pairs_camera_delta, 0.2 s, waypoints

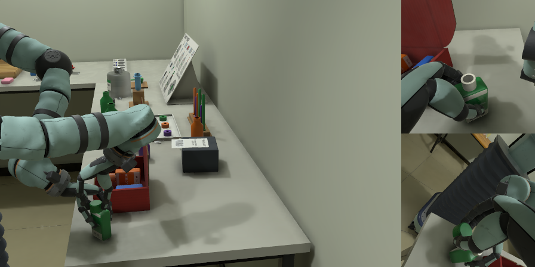R -222 150 990, 0 94 34, -99 -4 12, 20, tips 13 23 104, 18 55 105, 3 56 105. L -231 201 1088, 44 89 -8, -66 26 -71, 26, tips 13 -19 105, 17 -57 106, 3 -58 105. Base. Camera 1383, 0 -94 -34

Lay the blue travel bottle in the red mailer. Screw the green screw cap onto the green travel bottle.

R: position x=+0 y=+0 z=+0 rotation rx=+0.0 ry=+0.0 rz=+0.1 grip=-15 thumb thumb_x=+1 thumb_y=+10 thumb_z=-2 index index_x=-1 index_y=-6 index_z=-2 middle middle_x=+0 middle_y=-4 middle_z=-1 | L: position x=+0 y=+0 z=+1 rotation rx=+0.0 ry=-0.1 rz=+0.0 grip=+3 thumb thumb_x=+0 thumb_y=+2 thumb_z=+0 index index_x=+0 index_y=-2 index_z=+0 middle middle_x=+0 middle_y=-2 middle_z=+0 | base forward=+0 left=+0 turn_left=+0.0
